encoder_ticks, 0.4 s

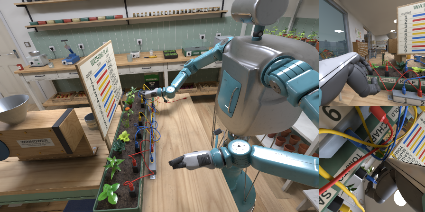R joints 51 43 -81 90 -43 -64 27, 613 -315 140, 67 -74 -5, 74 66 6, 3, tips 17 34 106, 19 61 108, 7 44 70. L joints -28 70 -1 130 -28 -35 133, 443 334 170, 63 -43 -65, -76 -50 -41, 12, tips 17 -28 106, 17 -66 108, 6 -44 74. Torso joints 380. Base. Camera 481 696 652, 1 -84 -54, -100 3 -7
2626,2535,1129,3077,1561,1322,2350,3,17,34,106,19,61,108,7,44,70,1728,2841,2037,3523,1726,1652,3565,12,17,-28,106,17,-66,108,6,-44,74,380,0,0,2048

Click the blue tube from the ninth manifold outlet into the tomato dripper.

2630,2538,1132,3088,1569,1318,2338,10,18,29,106,16,66,107,7,43,74,1728,2841,2037,3523,1726,1652,3565,12,17,-27,106,17,-66,108,6,-44,73,380,0,0,2048
